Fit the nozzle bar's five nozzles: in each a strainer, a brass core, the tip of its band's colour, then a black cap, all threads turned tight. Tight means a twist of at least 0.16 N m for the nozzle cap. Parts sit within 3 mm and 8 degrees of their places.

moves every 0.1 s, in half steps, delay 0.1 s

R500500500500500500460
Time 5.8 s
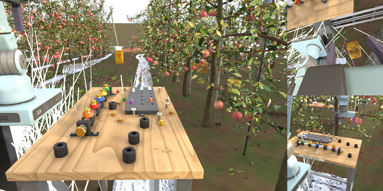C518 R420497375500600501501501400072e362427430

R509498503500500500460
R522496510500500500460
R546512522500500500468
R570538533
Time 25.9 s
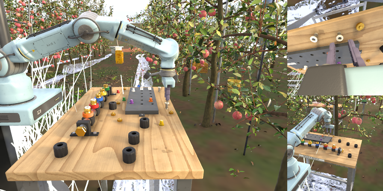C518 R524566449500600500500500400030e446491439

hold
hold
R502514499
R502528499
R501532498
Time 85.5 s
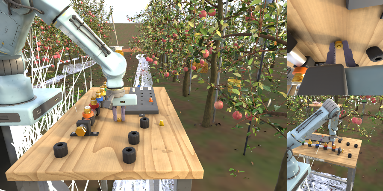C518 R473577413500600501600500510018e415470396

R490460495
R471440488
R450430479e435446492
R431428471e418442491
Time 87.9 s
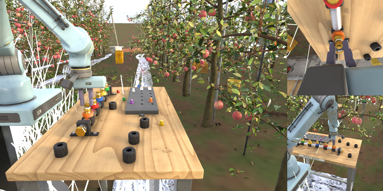C518 R447557402500600501600500509018e388450394

R498504501
hold
hold
hold
R500500500500500500510
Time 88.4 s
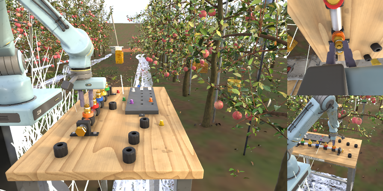C518 R447558402500600501600500509018e388451394

R500500500500500500509
hold
hold
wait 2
R498496499
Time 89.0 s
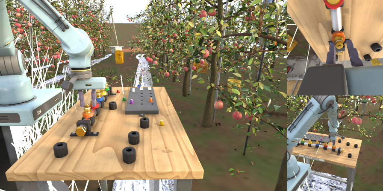C518 R447558402500600501600500509027e388451394

R496490499500500500497
R496472501500502500500
R501450504500508500500
R507422517500522500500
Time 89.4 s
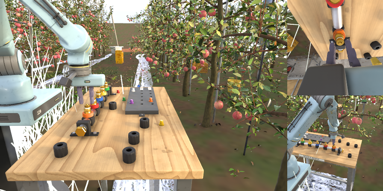C518 R446554402500600501600500508024e386449395

R512410534500534500500e473458548
R523436568500544500500
R533478597500552500500
R539516609500556500500
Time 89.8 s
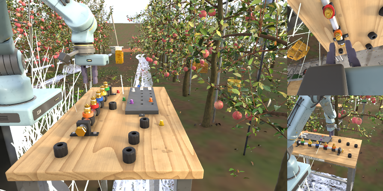C518 R450539412500600501598500480024e383441405

R536538608500560500500
R533546603501562502500
R535548604500562500500
R536548606500562500500
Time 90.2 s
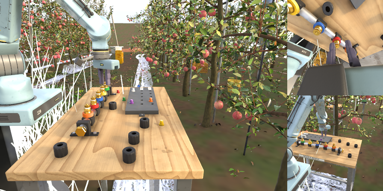C518 R458547435499600501580501439024e397442416

R537548610502562499500
R539548609500560500500
R536548608500556500500e569536571
R532548601500548500500e562538567
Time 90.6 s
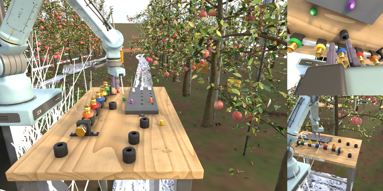C518 R466558459499600500545501411024e413447431

R528546588499540498500e552536564
R521540565499528498500
R515534542500518500500
R508522519
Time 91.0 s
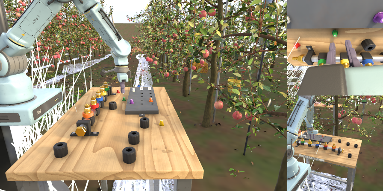C518 R472567476499600500521500402024e425455444

hold
R500500500
hold
hold
R500518500
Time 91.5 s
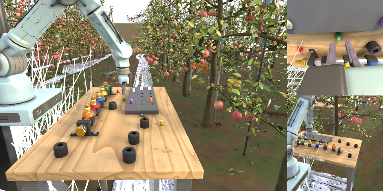C518 R472569477499600500519500402024e427457446

R502536499
R501538498
R501528496
R499516496
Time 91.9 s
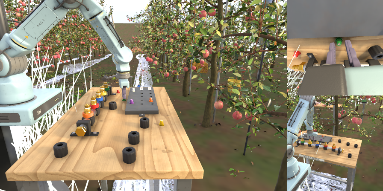C518 R473575477499600500519500402024e430461447

hold
R500500500
hold
R500500500500500500485
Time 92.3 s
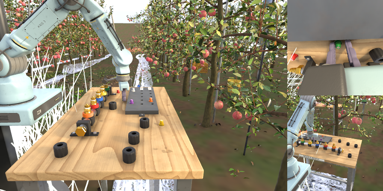C518 R472577477499600500519500402024e431462447

R500500500
hold
hold
R500500500500500500495
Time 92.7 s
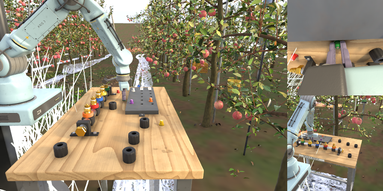C518 R473577477499600500519500402012e431462447

hold
hold
R500500500500500500504
hold
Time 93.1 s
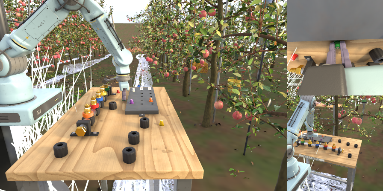C518 R473577477499600500519500402012e431462447

hold
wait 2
R500480500
R496454501
R485426506
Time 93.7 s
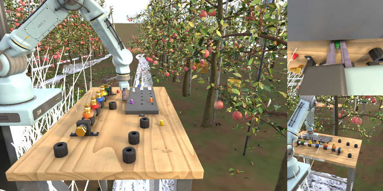C518 R473576477499600500519500402012e430461447

R470412513
R445416525
R424432533
R417452537
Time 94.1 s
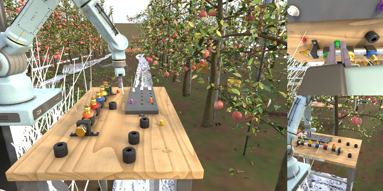C518 R466558480500600500519500402012e418449447

R421472536
R440492528
R461506518
R482508510e500500500
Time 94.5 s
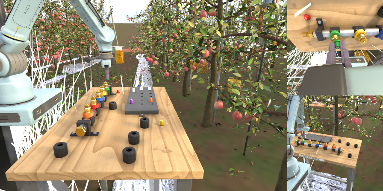C518 R450551487500600500519500402012e407440452

R494502502500502500500
hold
R500500500
hold
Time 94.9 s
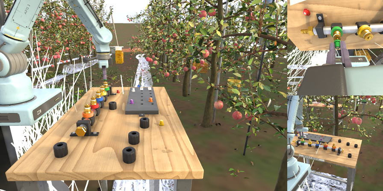C518 R448552488500600500518500402012e407440452

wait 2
R500502500
R502504501
R502506501
R500508500
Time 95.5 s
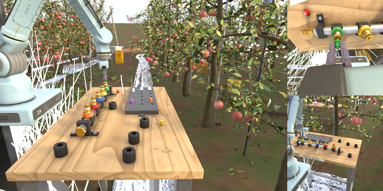C518 R448553488500600500518500402012e407440452

R500510500
R500510500
R500508500
R498506501
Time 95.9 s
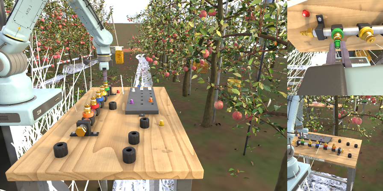C518 R448555488500600500518500402012e408441452

hold
R500502500
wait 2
R500502500500500500510
hold
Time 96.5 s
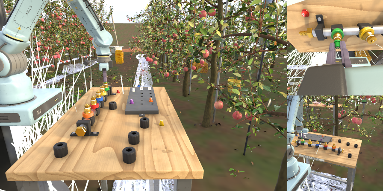C518 R448555488500600500518500402012e409441453

hold
hold
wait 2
R501496502
R501488504
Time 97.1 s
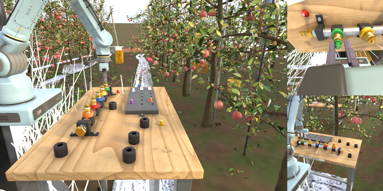C518 R448556488500600500518500402022e409442453

R501470502500500500503
R505456494
R528452467
R554460436
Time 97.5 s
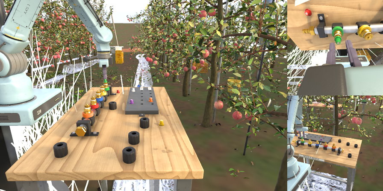C518 R448550488500600500518500402025e405439452

R571484416
R576510411
R579526408
R578530404
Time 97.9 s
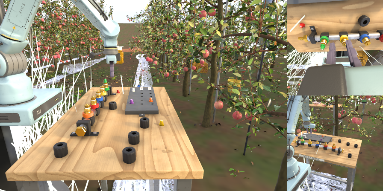C518 R462546472499600500518500402025e407441443

R578530404e545546443
R578530406
R580532405
R579532408
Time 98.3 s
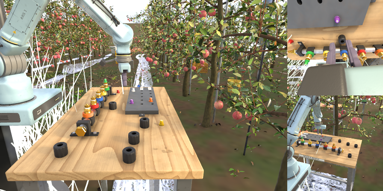C518 R479552451499600500518501402025e417451431

R577530408
R578530406
R577530408
R575530409
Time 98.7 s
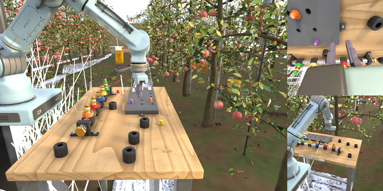C518 R496559431499600500518501402025e427465422

R571528416
R562530429
R545530449
R528526469
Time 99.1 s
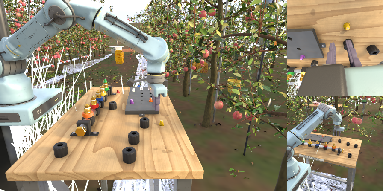C518 R510566413499600500518501402025e436482416

R512516486
hold
hold
hold
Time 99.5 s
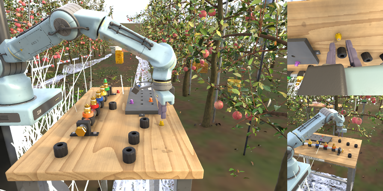C518 R514570408500600500518500402025e438488415

hold
R502518499
R501534498
R501540498
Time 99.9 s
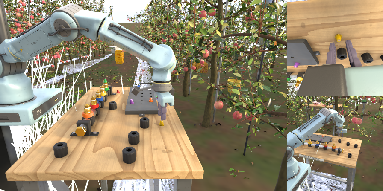C518 R514572408500600500518500402025e439489415

R501530496
R501516498
hold
hold
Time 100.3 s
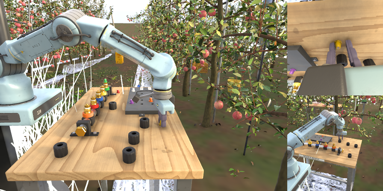C518 R514577408500600500518500402025e440493415

R500500500500498500484
hold
hold
hold
R500500500500500500495
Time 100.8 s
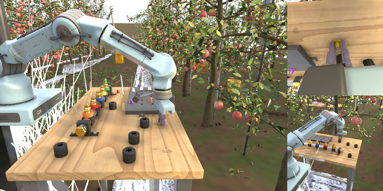C518 R514577408500600500519500402012e440493415

hold
hold
R500500500500500500504
hold
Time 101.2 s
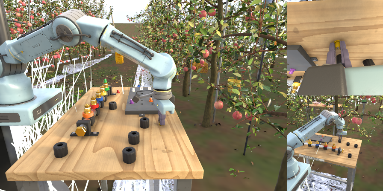C518 R514577408500600500519500402012e440493415

hold
hold
hold
R492484507e489484493
R480468516
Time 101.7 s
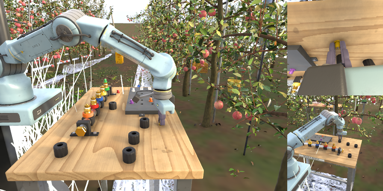C518 R514577408500600500519500402012e440493415

R457460538
R436464559
R421466572
R416468575
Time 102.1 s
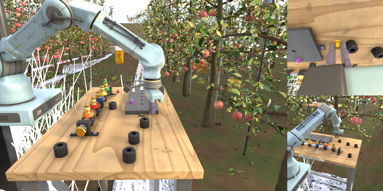C518 R504569417500600500519500402012e434480415

R414470576
R413470578
R413468578
R413470578
